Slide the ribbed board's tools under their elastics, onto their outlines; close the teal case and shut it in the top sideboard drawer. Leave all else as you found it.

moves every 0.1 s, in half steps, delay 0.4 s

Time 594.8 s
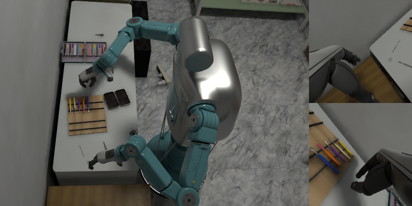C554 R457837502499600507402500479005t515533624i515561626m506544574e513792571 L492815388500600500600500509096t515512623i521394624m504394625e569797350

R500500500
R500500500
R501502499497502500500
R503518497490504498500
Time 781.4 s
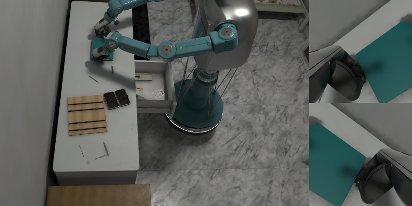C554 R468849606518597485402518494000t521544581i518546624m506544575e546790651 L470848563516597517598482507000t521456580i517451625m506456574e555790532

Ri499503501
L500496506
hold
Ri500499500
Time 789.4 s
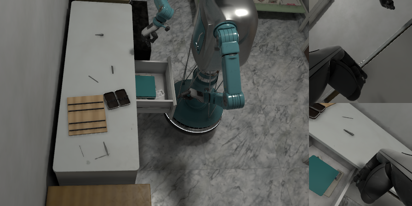C554 R536832585518597485402517493000t521544580i518548625m506544575e550801665 L586872523417556494556583504000t521456580i517452625m506456574e641810481

L445500496i500498501
L425500495
L413500493i499495502
L410500493
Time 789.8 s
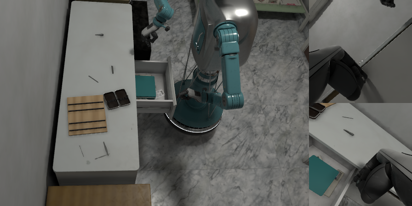C554 R536832585518597485402517493000t521544580i518548625m506544575e550801665 L582872523417556494556583504000t521456580i518454624m506456574e639810481

L407500493i499494502
L407500493i499493502e459508505
L410500493
L410500493i499495502
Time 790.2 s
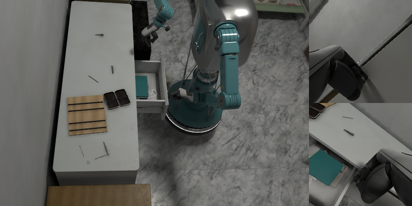C554 R536832585518597485402517493000t521544580i518548625m506544575e550801665 L568872522417556494556583504000t521456580i518456623m506456574e635811480

L413500493i499494502
L415498493
L429498494i498492502
L448498496i498493502
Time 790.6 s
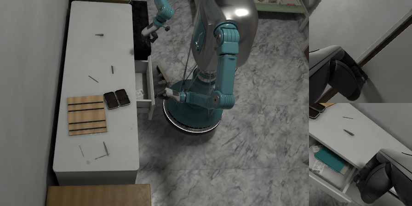C554 R536832585518597485402517493000t521544580i518548625m506544575e550801665 L550872521417556494556583504000t521456580i518455623m506456574e627813482

L466500498i498492502
L477500499i498492502
L483500499i498492502
L483500499i498491502
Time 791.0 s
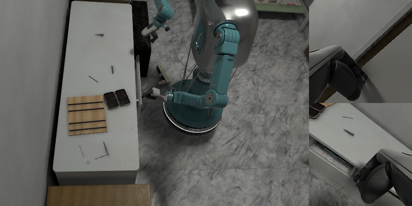C554 R536832585518597485402517493000t521544580i518548625m506544575e550801665 L531871519417556494556583504000t521456580i518455624m506456574e620816484

L483500499
L485500498i498491503
L492502500i499496501
Li499495501
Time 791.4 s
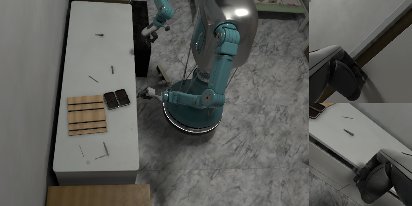C554 R536832585518597485402517493000t521544580i518548625m506544575e550801665 L525871519417556494556583504000t521456580i517454624m506456574e617816485

Li499497501
Li499495502
L500498500i499496502
L524490502
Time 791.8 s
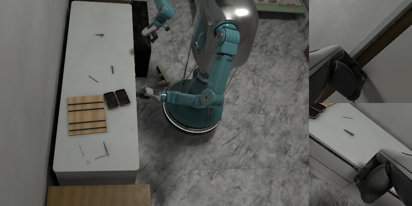C554 R536832585518597485402517493000t521544580i518548625m506544575e550801665 L523871518417556494556583504000t521456580i517452624m506456574e616817486

L551480502i499495502
L572474505i500499500e531472472
L575472505i500503499
L566476504
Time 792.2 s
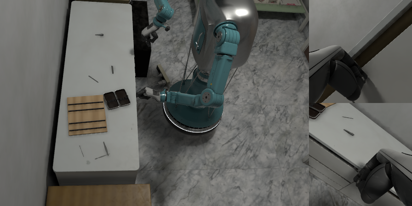C554 R536832585518597485402517493000t521544580i518548625m506544575e550801665 L522871518418556494556583504000t521456580i517453624m506456574e616817486

L551482505
L527490503i500499500
hold
L500500500
